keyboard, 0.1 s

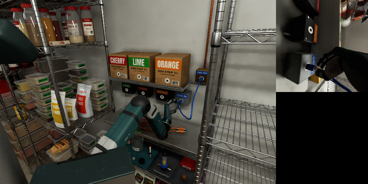R 254 472 939, 87 -31 38, -44 -82 37, 14, tips 15 30 124, 24 59 126, 7 60 125. Base. Camera 1513, -2 37 93, 100 4 0

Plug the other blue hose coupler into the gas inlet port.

> a2 f1 z18 index 0 2 0
